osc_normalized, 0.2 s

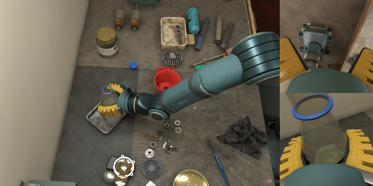R 149 -864 103, -23 -91 -33, -97 25 -1, 58. L 530 -79 310, 0 0 -100, 0 -100 0, 87. Camera 572 -728 921, -49 -3 -87, -7 100 0

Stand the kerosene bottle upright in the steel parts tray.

[0.000, -0.001, -0.002, 0.000, 0.000, 0.000, -0.90, 0.000, 0.000, 0.000, 0.000, 0.000, 0.000, -1.00]
